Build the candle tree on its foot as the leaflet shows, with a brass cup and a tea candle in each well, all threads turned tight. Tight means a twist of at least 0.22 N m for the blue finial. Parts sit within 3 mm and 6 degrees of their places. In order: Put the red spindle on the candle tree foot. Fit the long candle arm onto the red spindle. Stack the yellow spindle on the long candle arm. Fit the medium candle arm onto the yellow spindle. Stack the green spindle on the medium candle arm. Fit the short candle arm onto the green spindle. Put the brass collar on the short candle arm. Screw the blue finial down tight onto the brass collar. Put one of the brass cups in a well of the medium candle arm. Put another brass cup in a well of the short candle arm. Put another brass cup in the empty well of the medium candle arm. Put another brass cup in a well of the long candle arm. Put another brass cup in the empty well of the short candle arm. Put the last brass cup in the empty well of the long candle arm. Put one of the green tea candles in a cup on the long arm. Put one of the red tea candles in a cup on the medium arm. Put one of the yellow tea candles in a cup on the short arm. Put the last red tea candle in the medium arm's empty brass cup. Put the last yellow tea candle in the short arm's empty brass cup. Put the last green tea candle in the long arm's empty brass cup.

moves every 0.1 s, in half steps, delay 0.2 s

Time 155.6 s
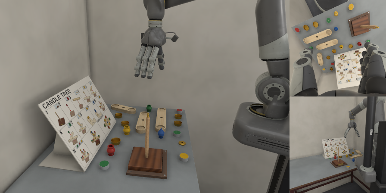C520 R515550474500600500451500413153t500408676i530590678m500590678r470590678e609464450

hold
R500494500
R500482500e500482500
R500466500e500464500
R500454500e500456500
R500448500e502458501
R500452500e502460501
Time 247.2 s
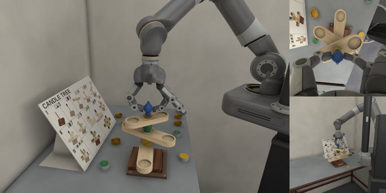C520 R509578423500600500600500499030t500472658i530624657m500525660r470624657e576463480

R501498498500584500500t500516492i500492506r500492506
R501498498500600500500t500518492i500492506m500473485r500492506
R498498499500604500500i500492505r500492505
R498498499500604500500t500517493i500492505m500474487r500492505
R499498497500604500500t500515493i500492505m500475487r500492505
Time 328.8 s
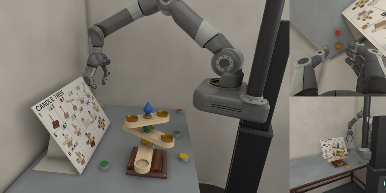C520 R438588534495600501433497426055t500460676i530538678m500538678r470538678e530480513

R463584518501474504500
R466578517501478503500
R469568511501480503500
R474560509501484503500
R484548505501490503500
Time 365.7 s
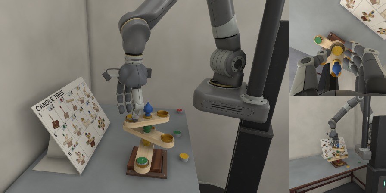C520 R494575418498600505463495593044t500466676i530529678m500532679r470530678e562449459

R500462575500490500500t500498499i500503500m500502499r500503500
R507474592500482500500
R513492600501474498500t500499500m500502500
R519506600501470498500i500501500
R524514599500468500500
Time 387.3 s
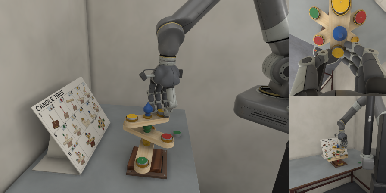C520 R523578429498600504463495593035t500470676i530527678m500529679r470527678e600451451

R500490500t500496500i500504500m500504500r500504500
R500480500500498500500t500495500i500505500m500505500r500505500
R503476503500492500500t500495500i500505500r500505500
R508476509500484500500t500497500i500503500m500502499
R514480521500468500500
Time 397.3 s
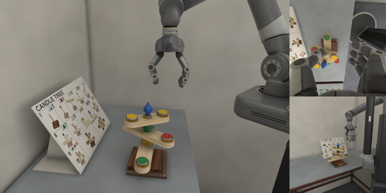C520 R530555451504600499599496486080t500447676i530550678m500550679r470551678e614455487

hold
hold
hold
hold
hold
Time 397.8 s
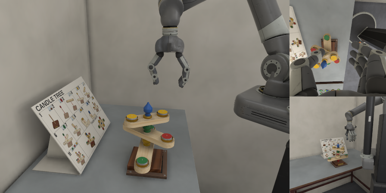C520 R530556451505600499599495486080t500447676i530550678m500550679r470551678e614455487

hold
hold
hold
hold
hold
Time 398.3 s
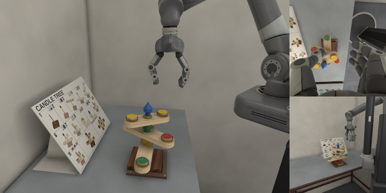C520 R530556451505600499599495486080t500447676i530550678m500550679r470551678e614455487

done
